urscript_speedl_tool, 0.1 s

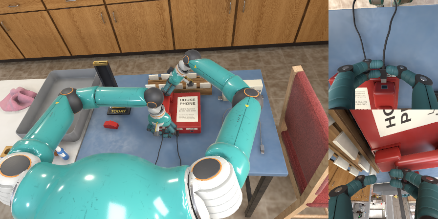R -97 772 773, -56 81 18, -30 1 -96, 25, tips 0 -22 129, 12 21 131, -12 20 131. L -110 811 538, 2 100 1, -99 1 17, 6, tips 0 14 129, 12 -8 130, -12 -11 131. Base. Camera 880, -10 76 64, 99 13 0

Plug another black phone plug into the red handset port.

speedl(in_tool([0.000, 0.000, 0.000, 0.00, 0.00, 0.00]), a=5) # right
rq_move(186) # right
set_thumb([0.000, 0.000, 0.000]) # right
set_index([0.000, 0.000, 0.000]) # right
set_middle([0.000, 0.000, 0.000]) # right
speedl(in_tool([-0.027, 0.008, 0.004, 0.00, 0.00, 0.00]), a=5) # left
rq_move(255) # left
set_thumb([0.000, 0.000, 0.000]) # left
set_index([0.000, 0.000, 0.000]) # left
set_middle([0.000, 0.000, 0.000]) # left
set_base([0.000, 0.000, 0.00])
